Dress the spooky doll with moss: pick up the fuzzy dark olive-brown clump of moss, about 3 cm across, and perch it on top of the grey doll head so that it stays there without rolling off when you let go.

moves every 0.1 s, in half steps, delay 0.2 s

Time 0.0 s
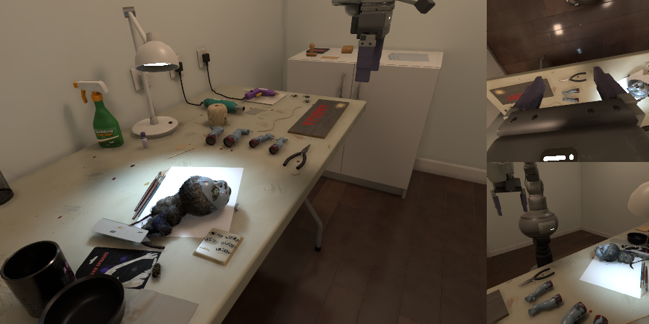C530 R567545420500600500448500415094e595444352

hold
R493500495500502500500
R481502488500508500500
R462508472500512500500
R440512458500518500493
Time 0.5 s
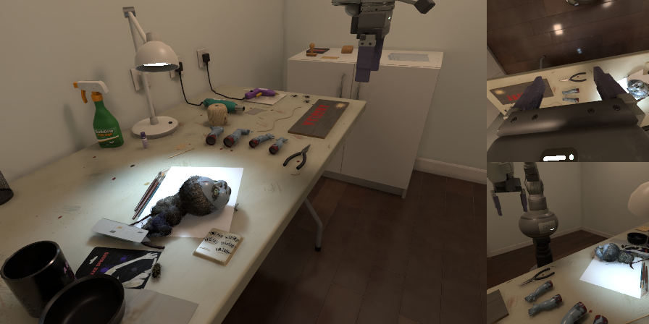C530 R567545419500600500447500415094e594444352

R416516443500520500500
R399520432500522500487
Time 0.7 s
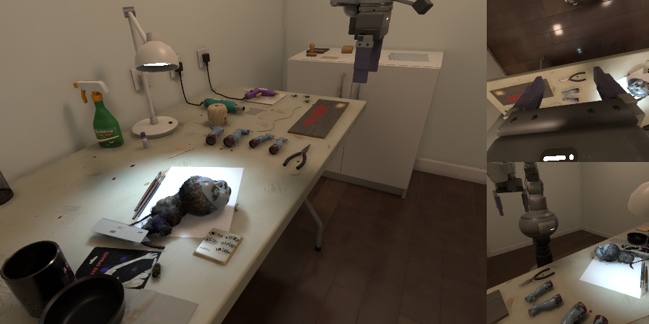C530 R564546417500600500444500417094e593444350

R388524422500522500500
R381526417500522500489
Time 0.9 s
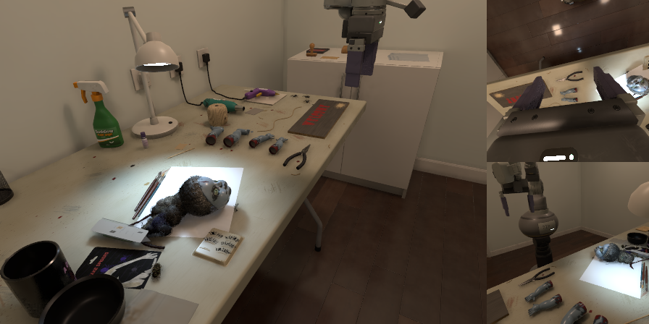C530 R558547413500600500440500420094e590444349

R379526417500524500500
R377526416500524500495
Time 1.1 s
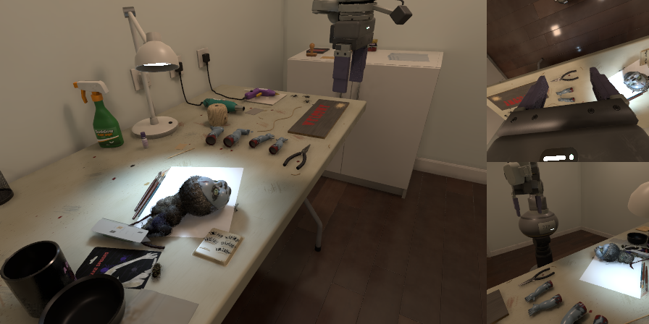C530 R550549407500600500435500424075e585444346

R379528417500524500500
R379530417500522500494
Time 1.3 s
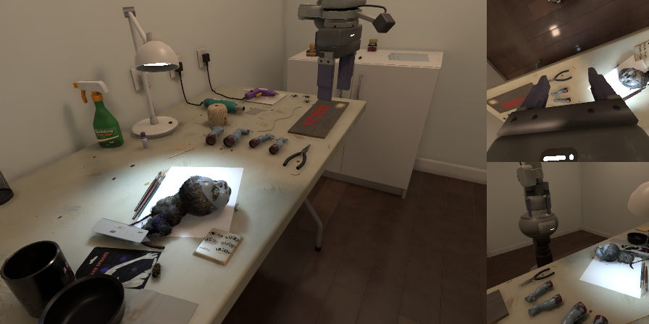C530 R540551401500600500431500428070e581445344

R379530417499522502500
R379532417499522502494
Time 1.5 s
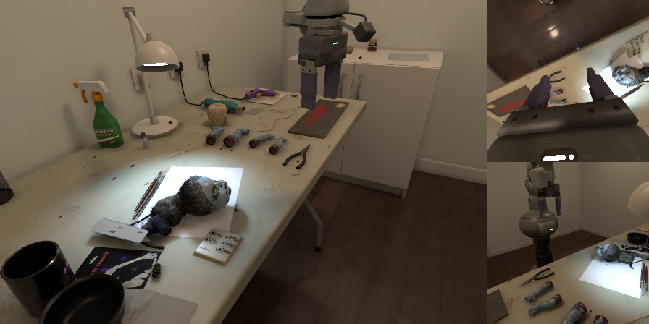C530 R531553395501600500426500433064e576446342

R379532417499522502500
R379534417500524500495
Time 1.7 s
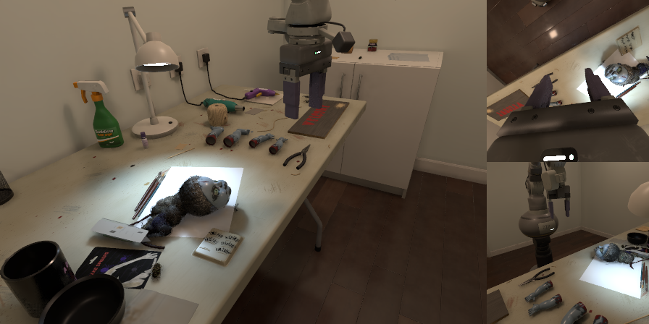C530 R522556388500600500422500437058e570449340

R379536417500524500500
R379538417500524500494
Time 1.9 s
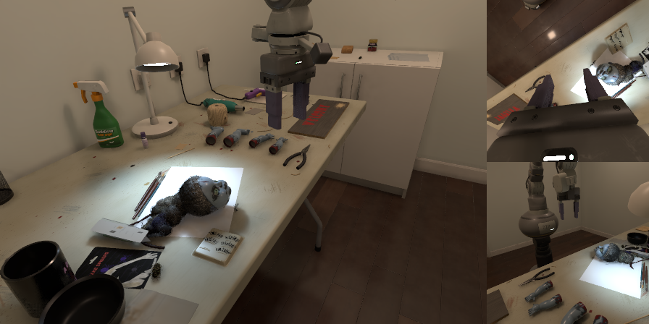C530 R513558382500600500419500442053e565451338

R381540417501522503500
R383542418501522503494
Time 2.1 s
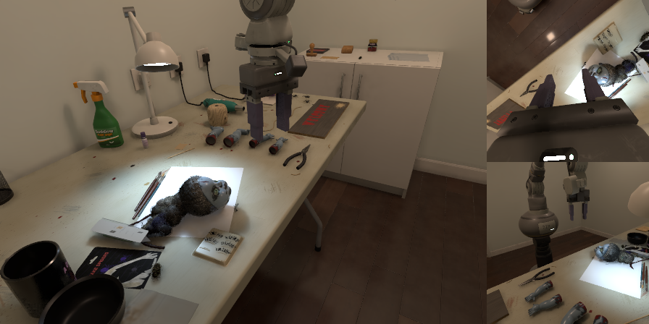C530 R504561376501600500415500447047e559455335

R383544418501522503500
R382546420500522500495
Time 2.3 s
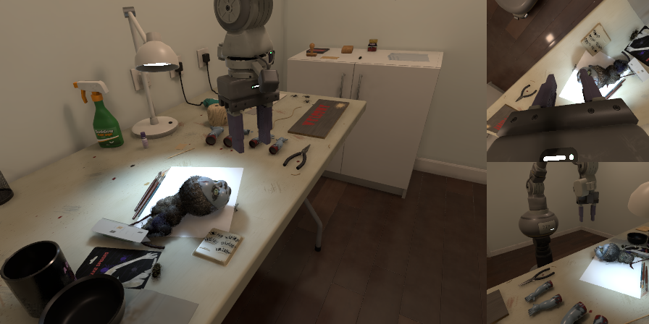C530 R495564369501600500412500452041e553459332

R384550421500522500500
R386554422500522500500
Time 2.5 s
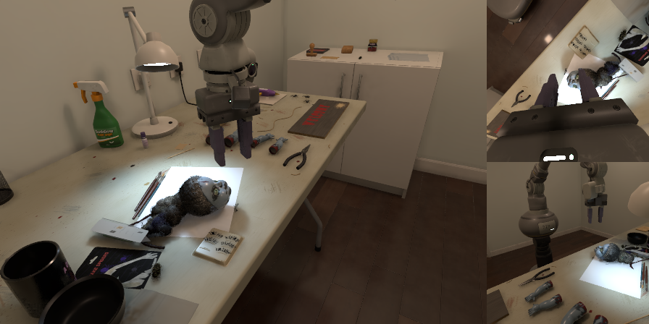C530 R486567363500600500409500458036e547464329

R388562422499524502500
R391568426499524502500
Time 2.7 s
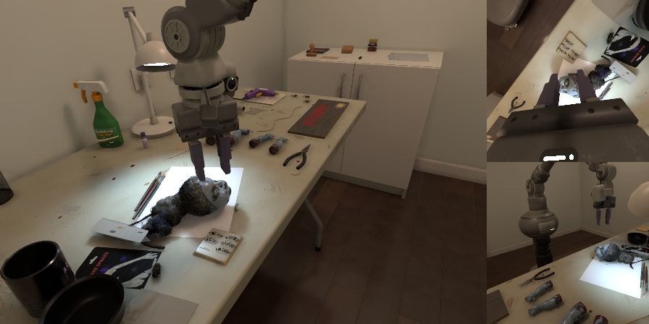C530 R477571357501600500407501463036e542471326

R399576432501524503500
R411582439501522503500
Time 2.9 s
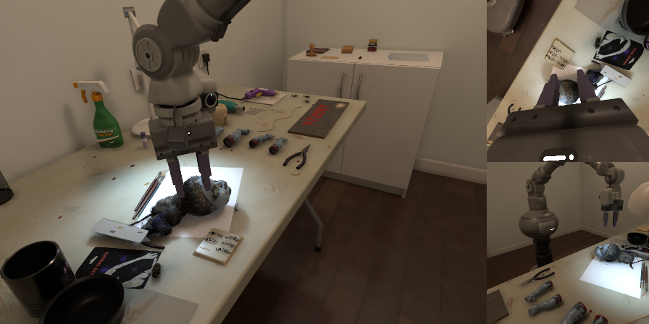C530 R468576351501600500405501469036e536479323

R429582452501522503500
R452576466499522502500
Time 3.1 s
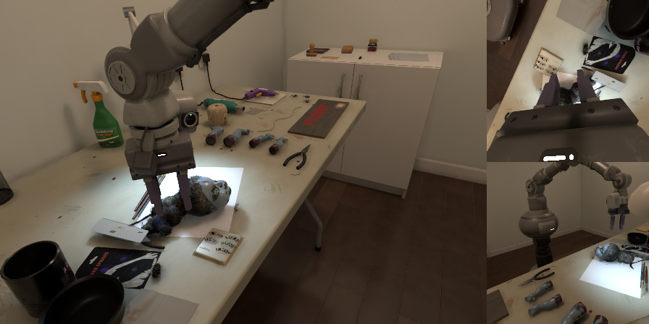C530 R461581346501600500403501475036e532489321

R471562481499518502500
R486546492499514502500
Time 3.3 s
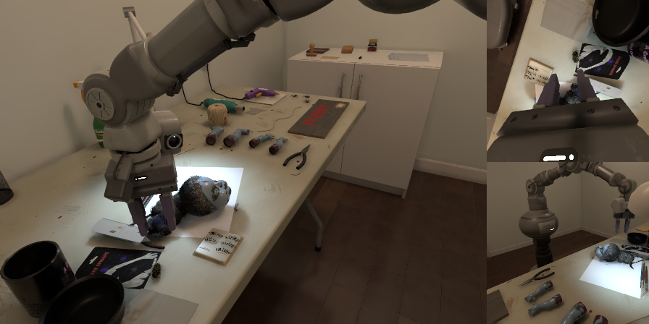C530 R455588342501600500402501481036e529497319

R493528497
hold
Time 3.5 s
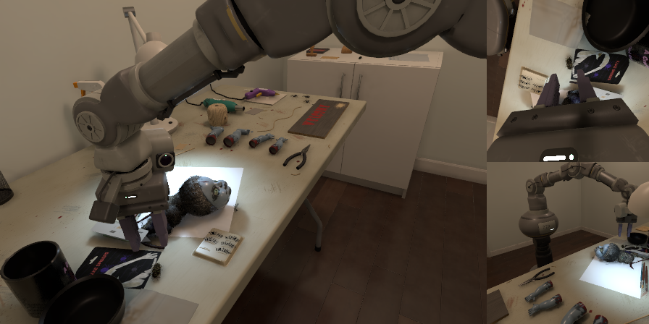C530 R453593340501600500401501486036e528502319

R498506499500502500500
R500502500500502500500
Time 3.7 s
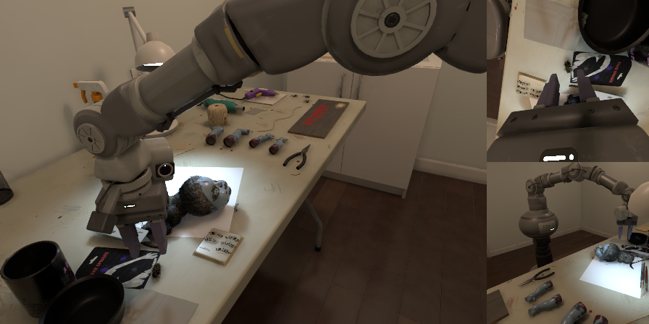C530 R452595340500600500401500488036e528504319

hold
hold
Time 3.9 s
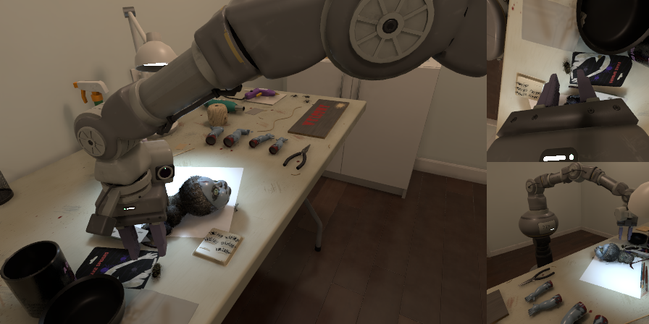C530 R452595340500600500401500489036e527504319

R502500501
R501514498500502500500
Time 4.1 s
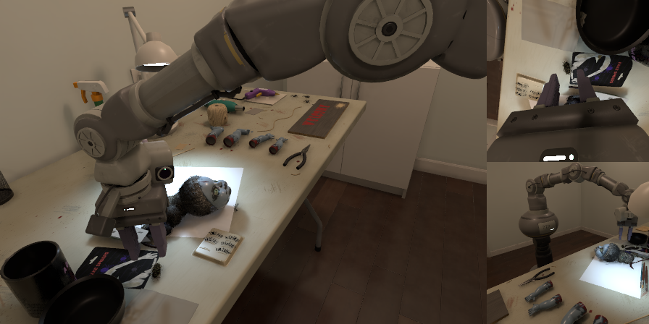C530 R452596340500600500401500489036e527504319

R502530496500504500497
R502546495500508500500
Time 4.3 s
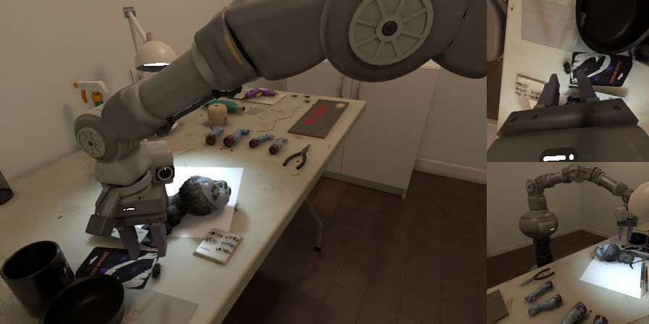C530 R452596340500600500401500489036e527504319

R502554496500510500500
R501550498500510500500
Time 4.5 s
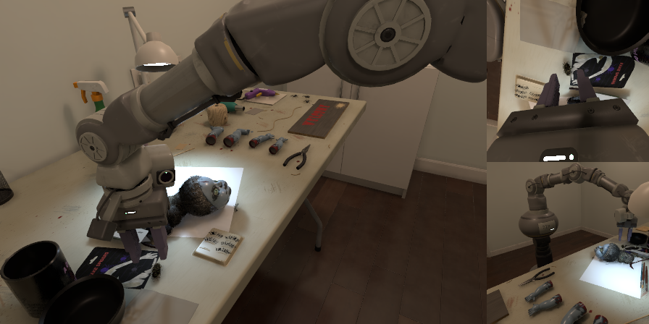C530 R452599339500600500400500491036e527506319

R501544498500508500500
R500530500500506500497
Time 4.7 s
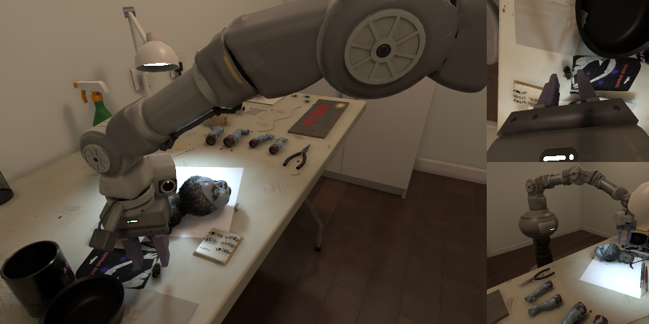C530 R453603339500600500400500494033e527510319

R500520500
R500510500502500501497
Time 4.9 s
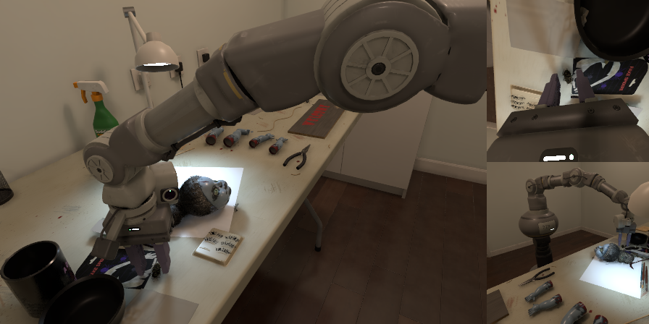C530 R453606339501600500400500496030e526512319

hold
R501500498500500500497
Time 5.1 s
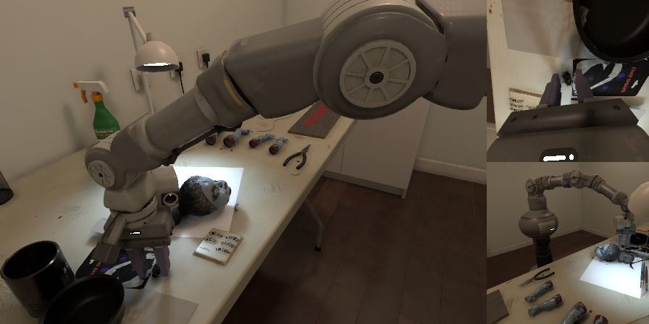C530 R452607339500600500400500496027e526513319

hold
R502500501500500500497
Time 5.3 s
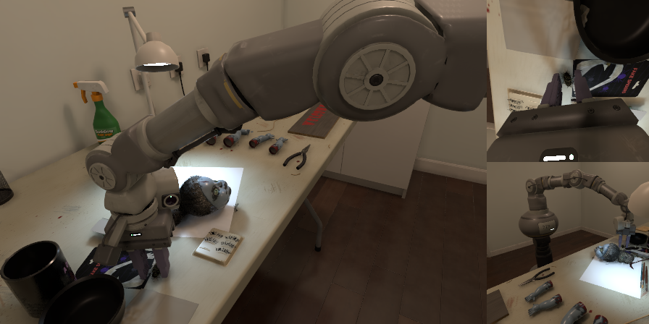C530 R452608339500600500400500496024e526513319

hold
R502500501500500500497
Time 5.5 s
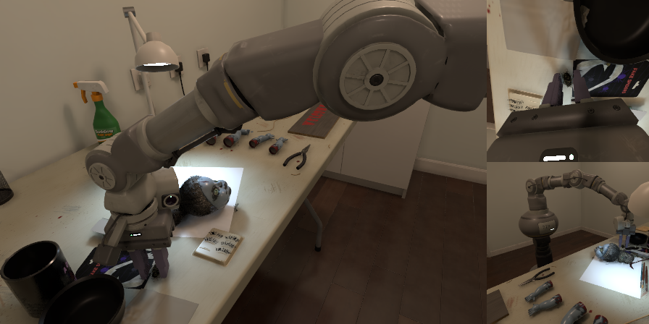C530 R453608339500600500400500496021e526513319

hold
R500498500500500500497
